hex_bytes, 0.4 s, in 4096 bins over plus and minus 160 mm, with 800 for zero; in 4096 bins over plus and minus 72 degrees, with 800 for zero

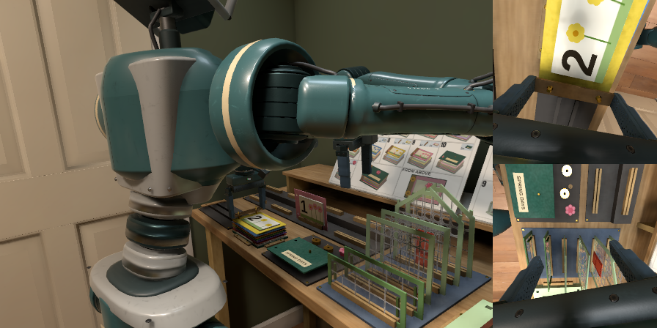R 238 190 705, 6 100 6, 70 -8 71, 94. L -23 349 970, 0 100 0, -86 0 -51, 104. Base. Camera 409, -2 20 98, 100 7 0

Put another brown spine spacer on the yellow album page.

80080080080080080025B8027FD8878008008002FB800800800
